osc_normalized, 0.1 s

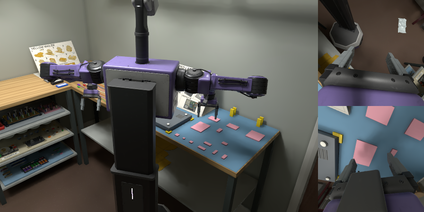R 341 -320 82, 0 0 -100, 0 -100 0, 94. L 251 423 80, -56 -9 -82, -17 99 0, 94. Base. Camera -1069 -350 840, 87 21 -45, 24 -97 1

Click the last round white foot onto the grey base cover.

done
